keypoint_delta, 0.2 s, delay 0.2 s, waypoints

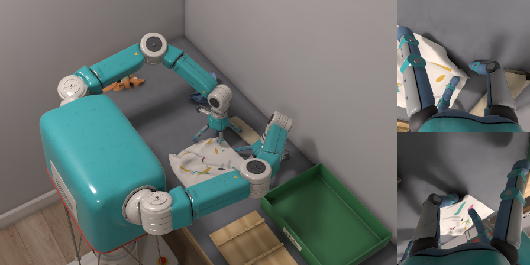R 216 1458 1079, -40 88 -27, -72 -48 -50, 30, tips 0 -22 123, 94 0 111, 0 22 123, -96 0 109. L 99 1466 1241, 0 100 -1, -26 1 97, 30, tips 0 22 123, 95 0 110, 0 -21 123, -91 0 113. Base. Camera 1484, 1 76 65, 100 -2 0

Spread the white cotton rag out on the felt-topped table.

R499497499506504504498500500t500500499i503500497m500500500r500500500 L500496500499500504501500496t500501501i501500499m500499500r495500495 B500500500
